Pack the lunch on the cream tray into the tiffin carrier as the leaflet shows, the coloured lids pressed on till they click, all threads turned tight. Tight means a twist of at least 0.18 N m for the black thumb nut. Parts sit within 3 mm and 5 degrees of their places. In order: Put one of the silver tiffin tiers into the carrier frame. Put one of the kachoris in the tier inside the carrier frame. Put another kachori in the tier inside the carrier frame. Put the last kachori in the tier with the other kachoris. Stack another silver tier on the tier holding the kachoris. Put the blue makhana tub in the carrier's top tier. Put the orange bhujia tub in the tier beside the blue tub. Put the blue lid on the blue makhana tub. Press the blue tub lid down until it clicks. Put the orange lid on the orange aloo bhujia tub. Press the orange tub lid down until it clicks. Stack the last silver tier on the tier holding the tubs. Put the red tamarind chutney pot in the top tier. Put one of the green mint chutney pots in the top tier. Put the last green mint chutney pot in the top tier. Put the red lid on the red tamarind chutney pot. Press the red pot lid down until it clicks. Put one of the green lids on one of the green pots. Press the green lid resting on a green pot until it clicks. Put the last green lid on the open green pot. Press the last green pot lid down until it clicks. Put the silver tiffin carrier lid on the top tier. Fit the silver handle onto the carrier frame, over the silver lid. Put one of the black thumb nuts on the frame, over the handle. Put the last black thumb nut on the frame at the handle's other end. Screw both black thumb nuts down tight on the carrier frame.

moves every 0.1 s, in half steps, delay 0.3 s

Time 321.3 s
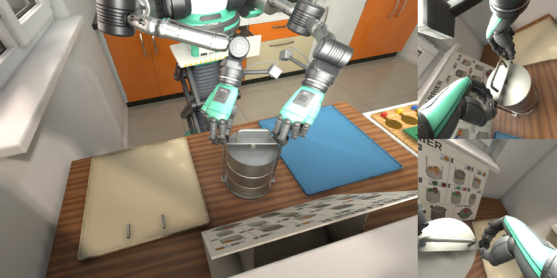C544 R506603358500600498449499414019t515530624i524563625m506564625r490540559l479540554e439539409 L545604357499600500570501571018t520470624i524435625m505438625r490459559l479460553e578561454

L496498501500536500500
L495498504502524499500t490484495r500499499l500499499
Rr500501499
hold
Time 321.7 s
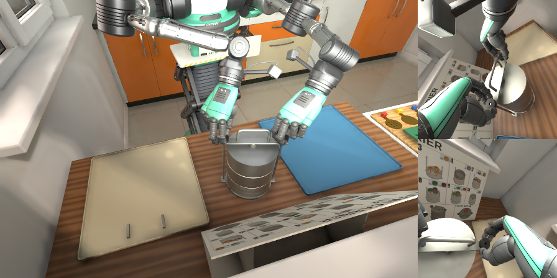C544 R506604358500600499449499414019t515530624i524563625m506564625r490541557l478541552e439539409 L545604356499600500583501556017t520469624i524435625m505439625r490458557l478459551e568558450

L497498503500502500500t489484494m502505498r499499500
hold
hold
R500498500500518500500
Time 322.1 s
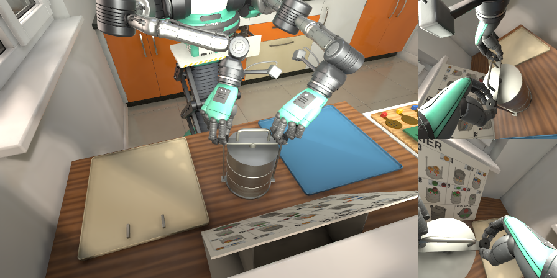C544 R506604358500600499449499414019t515530624i524563625m506564625r490542556l478542551e439539409 L545604357499600500586501550017t520470624i524435625m505439625r490458556l478458551e565556449

R500498500500534500500
R501498502500540500500
R501498502500542500500
R498498501500542500500t506519494r500501500
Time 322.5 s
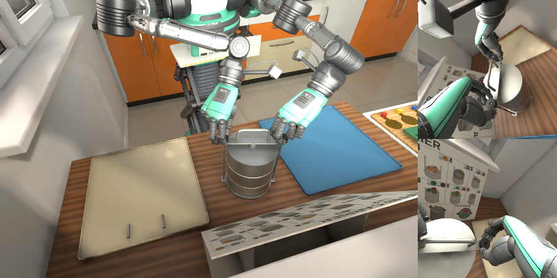C544 R506604358500600499442499418019t514530624i524563625m506564625r490542556l478542551e442540408 L545604356499600500586501550018t518470624i525435625m505439625r489457556l478458551e565556449

R498498501500538500500
R498498501500524500500t509519495m499489496
R498498501500510500500
Rt511519495i497492498
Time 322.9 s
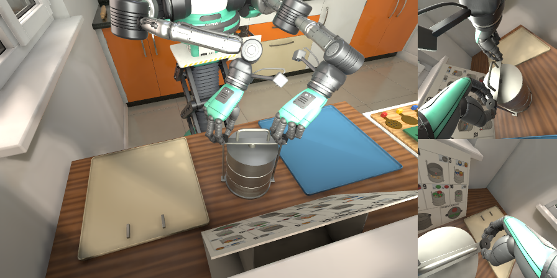C544 R506604358500600499421499439018t510530624i525562625m506565625r490543556l478542551e450542408 L545604356499600500586501550018t518470624i525435625m506439625r489457556l478458551e565556449

hold
Rt508515496i498494498m500492497 Lt493488496i498508498m501503498
Rt502505499i500497499m500497499 Lt497496499i499503500m500501500
Rt499500500i501500500m500501500 Lt500501500i500499500m500499500
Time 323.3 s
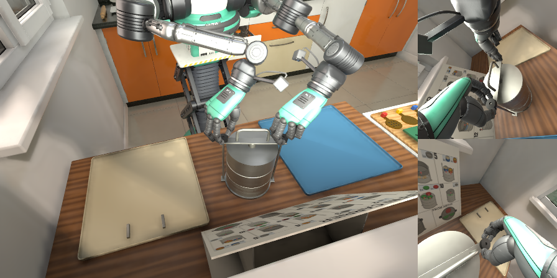C544 R506604358500600499417499444018t511530624i524562625m506565625r490543556l478542551e451542408 L545604356499600500586501550018t518470624i525435625m506439625r489457556l478458551e565556449

Rt499499500i501501500m500501500 Lt500502500i500499500m500499500
Rt500499500i500502500m500502500 Lt500502500i500498500m500498500
Rt501498500i500503500m500502500 Lt499502500i500498500m500497500
Rt502494500i500506500m500506500r500499501l500499501 Lt499505500i500495500m500492500r500501501l500501501
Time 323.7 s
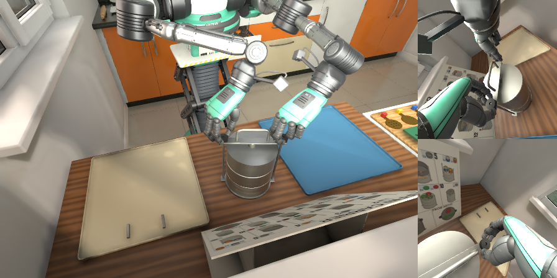C544 R506603358500600499417499444021t510529625i525563625m506566626r490543556l478542551e451542408 L545604357499600500587501550021t518471624i525433626m505438625r489457556l478458551e565556449

Rt503494500i499507500r500500503l501498503 Lt498505500i500497500m501490500r500500503
Rt503496500i499505500m501503500r500498506l501498505 Lt498503500r500502506l500501504
Rt503499500i499502500m501500500r500499504 Lt498501500i499500500m501497500r500501504l501502505
R501496502r500497504e506492501 L501496502m500501500r501503504l501501506
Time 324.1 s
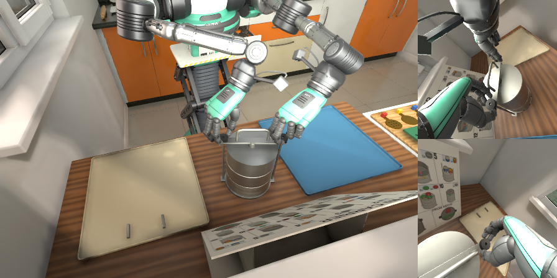C544 R505603358500600499417499445029t511525625i525567625m506570626r490543557l478541551e451542408 L545604357499600500587501550029t518475624i525430626m505433625r490458557l478459551e565556449

R500480500r500498504l500500502 L500478500r501502504
R500458500500498500500t501500500 L501456502m500501500
R496432501500490500500l500500502 L508428504500494500500r500500502l500500502
R491414505500480500500r500501501l500500502 L523412507500486500500r500499501
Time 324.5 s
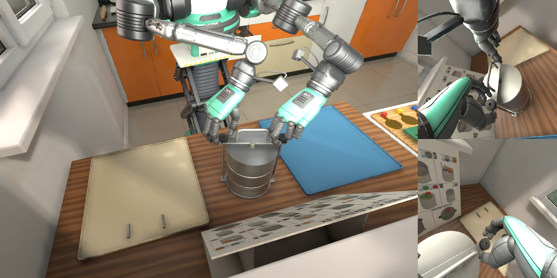C544 R506603358500600499417499445034t514523625i524571625m506571626r490540562l479539556e451541409 L545604357499600500587501550033t516477624i524429626m506429625r490460562l478461557e565555449

R484412508500472500500r500501501e454452510 L550414514500478500500e567470522
R475420510500466500500e442456511 L576430520500472500500r500499501l501500501
R468430511501462502500e433464513 L596454525500470500500
R463440512501462502500 L602474527500470500500
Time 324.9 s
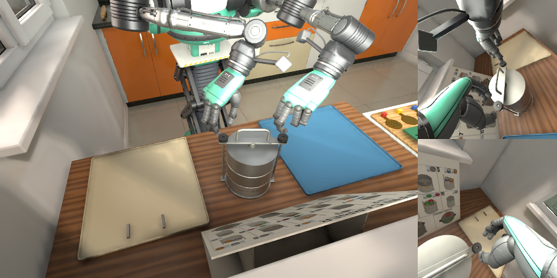C544 R504588358500600499423499436034t515523625i524571625m507571626r490540565l478539558e445533410 L548588357499600500583501555033t516477624i524429626m506429625r491460565l478461559e573550452

R462452513500464500500l501500501 L604496526500470500500
R462456513500464500500 L600510524498470501500
R459464513501462502500 L583524523500474500500
R457470514501462502500 L565530519500480500500
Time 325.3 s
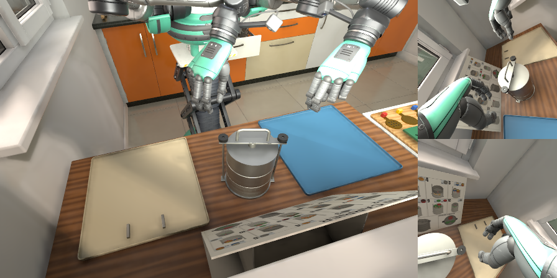C544 R497574361500600499443499418034t515523625i524571625m507571626r490540566l478539559e430527413 L568580363500600500569500572033t516477624i524429626m506429625r491460566l479461560e590549461

R456478515502462499500 L543526511500486500500
R455484514502464499500 L526520507500490500500
R455492514500464500500e433512532 L511510504
R456498515500462500500 L503504500
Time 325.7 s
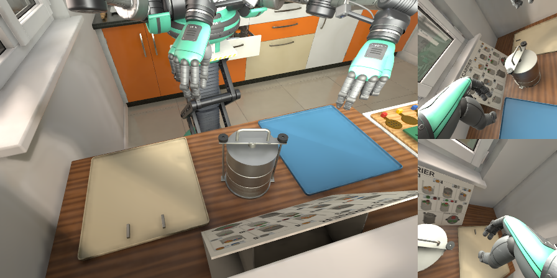C544 R489567364500600499467499405034t515523625i524571625m507571626r490540566l479539560e415528417 L585585367499600499556501583033t516477624i524429626m506429625r491460566l479461560e598553468

R456506515501462502500
R456514515501464502500 L500500500
R457524514502464499500
R459534513502462499500
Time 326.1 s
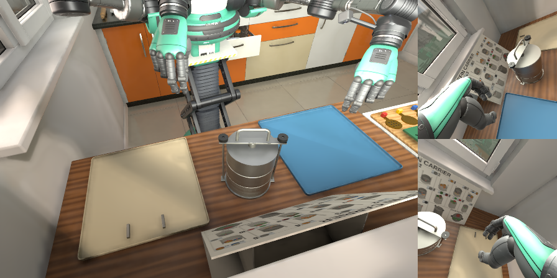C544 R479566367500600499494499400034t515523625i524571625m507571626r490540566l479539560e400532424 L587587368499600499553501585033t516477624i524429626m506429625r491460566l479461560e599554469

R460546514500464500500
R462556513501466502500
R469558510501470502500
R476554509500476500500
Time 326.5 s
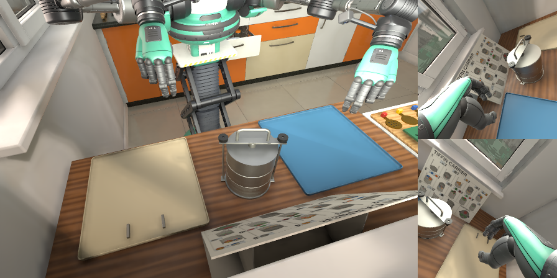C544 R470572369500600499522499402034t515523625i524571625m507571626r490540566l479539560e388540433 L587587368499600499553501585033t516477624i524429626m506429625r491460566l479461560e599554469

R485544507500482500500
R490532503500488500500
R496516501
hold
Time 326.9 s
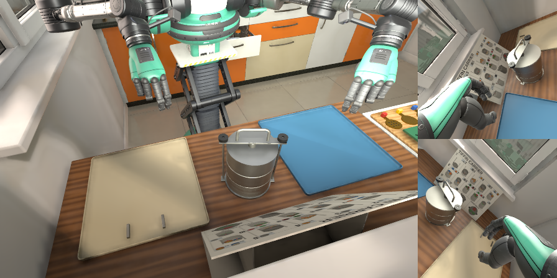C544 R464584372500600499541499409034t515523625i524571625m507571626r490540566l479539560e382546439 L587587368499600499553501585033t516477624i524429626m506429625r491460566l479461560e599554469

hold
hold
hold
hold
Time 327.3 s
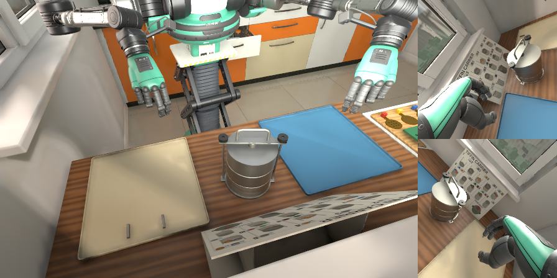C544 R463587372500600499544499410034t515523625i524571625m507571626r490540566l479539560e381547440 L587587368499600499553501585033t516477624i524429626m506429625r491460566l479461560e599554469

hold
hold
hold
hold
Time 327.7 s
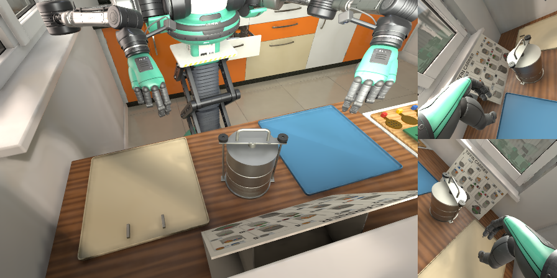C544 R463587372500600499544499410034t515523625i524571625m507571626r490540566l479539560e382547440 L587587368499600499553501585033t516477624i524429626m506429625r491460566l479461560e599554469

hold
hold
hold
hold
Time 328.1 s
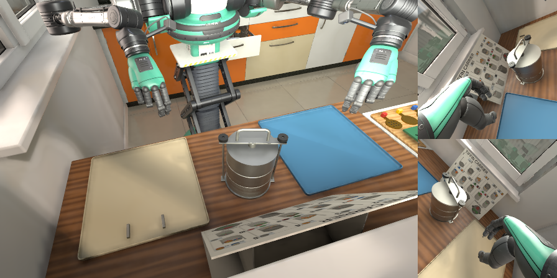C544 R463587372500600499544499410034t515523625i524571625m507571626r490540566l479539560e382547440 L587587368499600499553501585033t516477624i524429626m506429625r491460566l479461560e599554469

done
